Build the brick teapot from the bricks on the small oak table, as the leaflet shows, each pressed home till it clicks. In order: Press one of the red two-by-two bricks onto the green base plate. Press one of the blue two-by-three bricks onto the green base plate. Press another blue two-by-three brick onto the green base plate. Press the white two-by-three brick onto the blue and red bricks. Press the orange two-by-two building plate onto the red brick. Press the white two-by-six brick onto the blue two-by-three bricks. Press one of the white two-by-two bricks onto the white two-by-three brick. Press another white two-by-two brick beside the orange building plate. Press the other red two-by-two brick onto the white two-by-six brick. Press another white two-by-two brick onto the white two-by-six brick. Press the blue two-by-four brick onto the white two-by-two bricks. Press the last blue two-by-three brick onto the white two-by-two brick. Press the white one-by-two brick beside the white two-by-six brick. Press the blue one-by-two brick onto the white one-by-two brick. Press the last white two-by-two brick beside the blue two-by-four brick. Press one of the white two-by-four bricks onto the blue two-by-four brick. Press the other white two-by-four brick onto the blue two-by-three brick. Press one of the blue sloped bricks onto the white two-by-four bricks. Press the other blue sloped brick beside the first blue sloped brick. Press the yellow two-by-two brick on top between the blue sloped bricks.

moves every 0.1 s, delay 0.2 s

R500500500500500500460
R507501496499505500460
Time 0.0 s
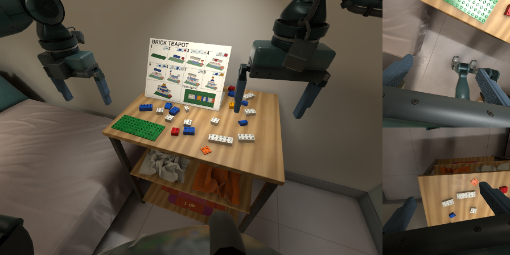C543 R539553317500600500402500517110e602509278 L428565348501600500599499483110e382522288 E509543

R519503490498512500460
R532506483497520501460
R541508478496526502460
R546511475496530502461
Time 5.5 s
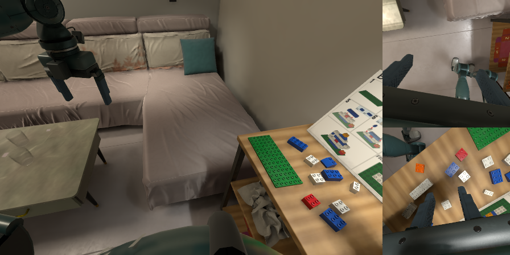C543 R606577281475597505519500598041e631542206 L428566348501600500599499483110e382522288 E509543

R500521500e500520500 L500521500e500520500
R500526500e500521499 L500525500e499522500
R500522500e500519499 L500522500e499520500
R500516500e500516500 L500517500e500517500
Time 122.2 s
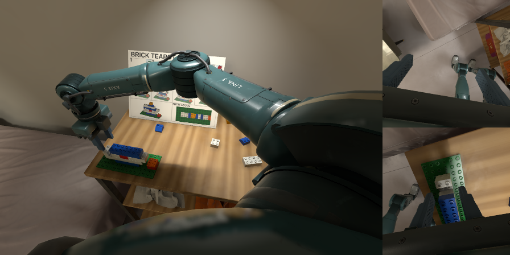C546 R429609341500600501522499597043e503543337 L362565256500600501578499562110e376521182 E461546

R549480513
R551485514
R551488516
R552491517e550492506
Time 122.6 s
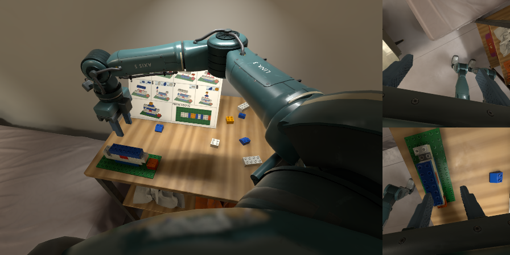C546 R450599347500600501523500597048e525538345 L362565256500600501578499562110e376521182 E461546

R552493518
R551495518500499499500
R551496519500494499500
R551497520500489500500
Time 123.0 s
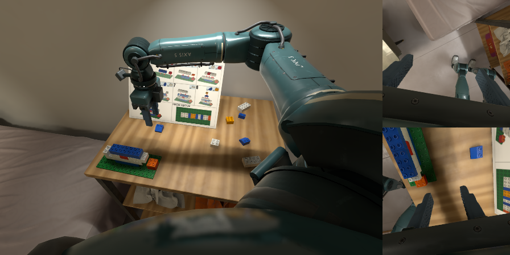C546 R476595355500600500521500598048e547536346 L362565256500600501578499562110e376521182 E461546

R550499521500485500500
R550500521500483499500
R550501522500483499500
R549502523500482500500
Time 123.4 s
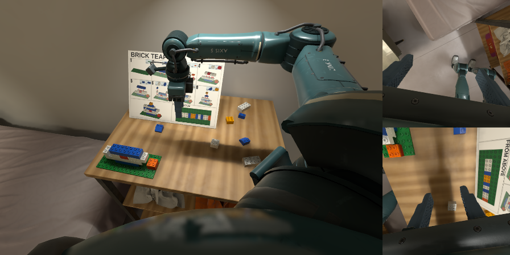C546 R496595363500600500501500600048e567537341 L362565256500600501578499562110e376521182 E461546

R549504523500482500500
R549506523500482499500
R548507524500481499500
R547508525500481500500
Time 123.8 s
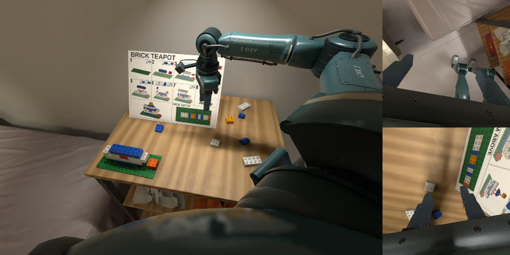C546 R518597372500600500474500597048e582538334 L362565256500600501578499562110e376521182 E461546

R547510525500481500500
R546513525501480500500
R545517526501480500500
R543520526500479499500
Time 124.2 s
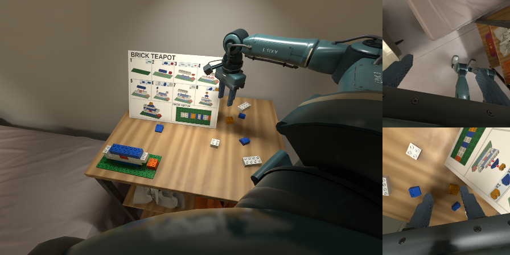C546 R539601383500600500447500585048e589539328 L362565256500600501578499562110e376521182 E461546

R540526525500478499500
R535532523501478500500
R526536517501479500500
R517537512500481500500
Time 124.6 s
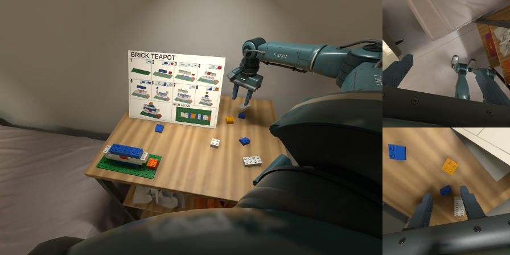C546 R559614395500600500421500561048e589541328 L362565256500600501578499562110e376521182 E461546

R508531506500486500500e490505508
R503523502501491500500
R501511501501496500500
hold
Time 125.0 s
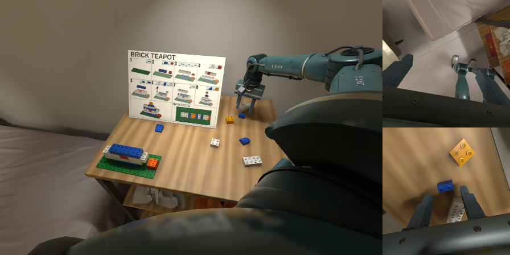C546 R562625397500600500411499545048e585543331 L362565256500600501578499562110e376521182 E461546

R499500500
hold
hold
R500500500
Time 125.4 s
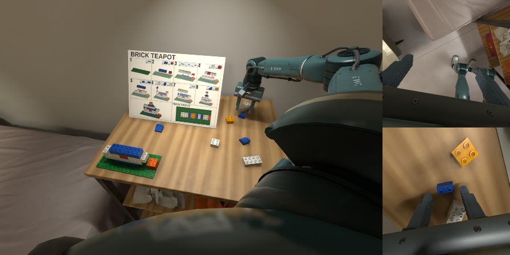C546 R562626397500600500411500545048e585544331 L362564256500600501578499562110e376521182 E461546

R501503500
R502509500500501499500
R501514500500502499500
R500516499
R500513500
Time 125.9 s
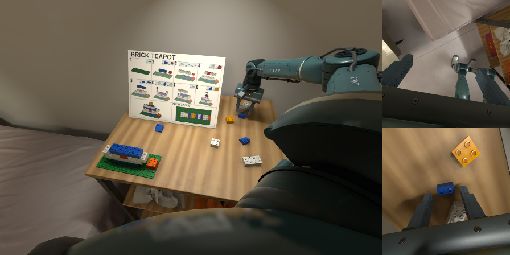C546 R563631397501600500411500546048e584545332 L362564256500600501578499562110e376521182 E461546

R501509500
R500504500
hold
hold
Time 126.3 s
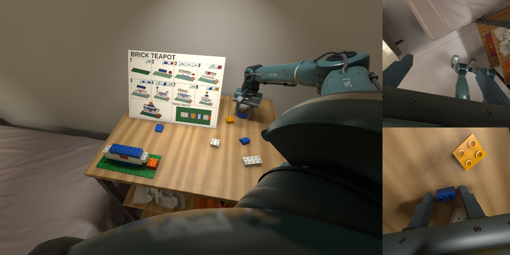C546 R563634397501600500411500546048e583546333 L362564256500600501578499562110e376521182 E461546

R500500500500500500460
R500500500500500500460
R500500500500500500460
R500500500500500500464
hold
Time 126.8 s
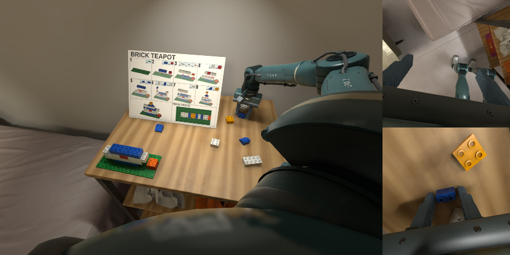C546 R563634397501600500411500546031e583546333 L362564256500600501578499562110e376521182 E461546

hold
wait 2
R500487500500502500500
R498474498500504500500
R491464491500508500500
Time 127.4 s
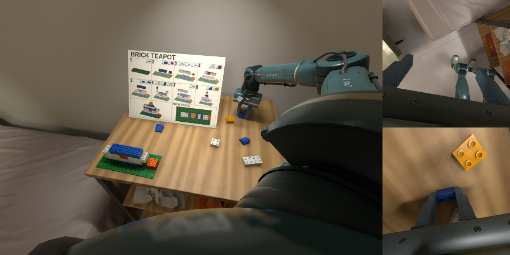C546 R563632397501600500412500547031e583545332 L362564256500600501578499562110e376521182 E461546

R483460483500512500500
R475463476500513500500
R469470471500513500500
R464478469499512500500
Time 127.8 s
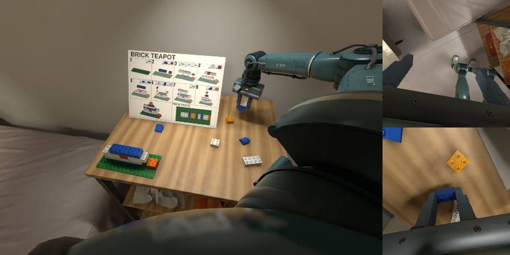C546 R555616390501600501420500561031e591541327 L362564256500600501578499562110e376521182 E461546

R461482469499512500500
R459486470499512500500
R458488470499511501500
R456490471499511501500
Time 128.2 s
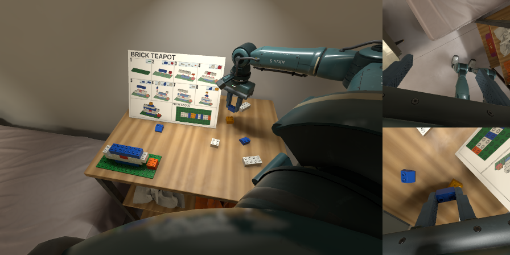C546 R536607375501600500434500576031e592540327 L362564256500600501578499562110e376521182 E461546

R455492473500511500500e483497514 Le500500501
R454494474500511500500e478496516
R454494475500511501500e475498517
R453496475499511501500e470499519
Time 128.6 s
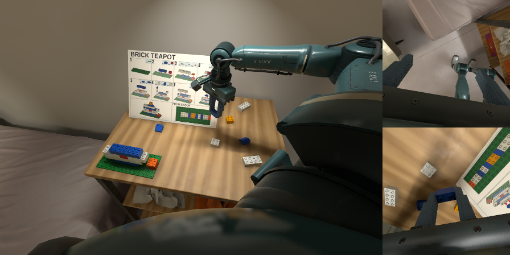C546 R518603365501600501446500584031e584539332 L362564256500600501578499562110e376521182 E461546

R452497477499511500500e465499519
R452497479500510500500e462499518
R451498480500510501500e460498515
R451499481500511501500
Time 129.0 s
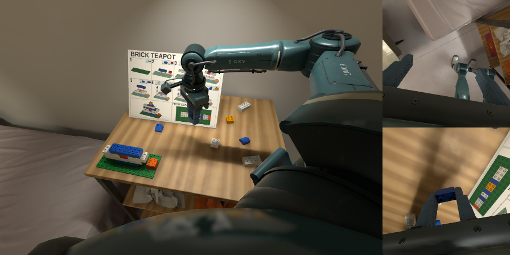C546 R494601354501600500462500592031e569538340 L362564256500600501578499562110e376521182 E461546

R450500482500511500500
R449501483500511500500
R449501485500511501500
R449502487500511501500
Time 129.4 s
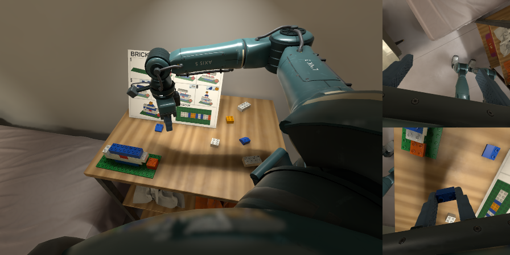C546 R472601346501600500478500598031e548538346 L362564256500600501578499562110e376521182 E461546

R449503488500511501500
R449505489500511500500
R448506491500511500500
R448507493500512501500
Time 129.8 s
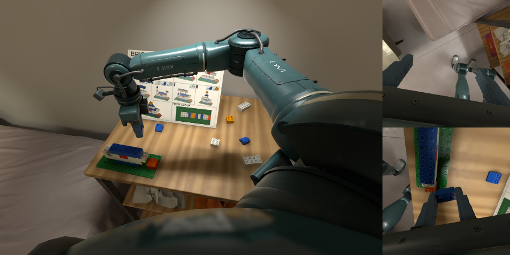C546 R451603342501600500493500600031e525540345 L362564256500600501578499562110e376521182 E461546

R449510495501513501500
R455514497501513501500
R463517499500512501500
R478519500500509501500
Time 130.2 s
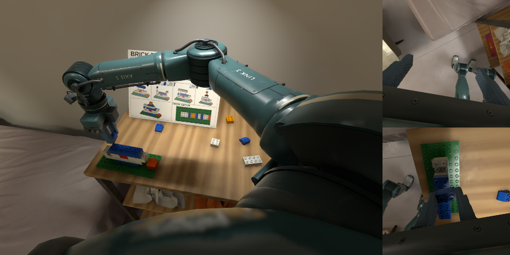C546 R428608340500600500515500599031e504543337 L362564256500600501578499562110e376521182 E461546

R491518501501506500500
R499511502
R500504501
hold
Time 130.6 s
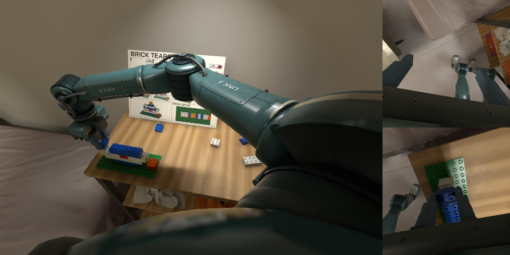C546 R423614340500600500522499597031e497547332 L362564256500600501578499562110e376521182 E461546

hold
R501502501
R501504501
R501506501
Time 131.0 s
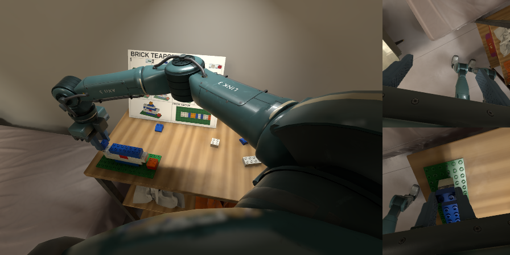C546 R423615340500600500522499598031e497548332 L362564256500600501578499562110e376521182 E461546

R500505500
R500505499
R500504500
R500503500
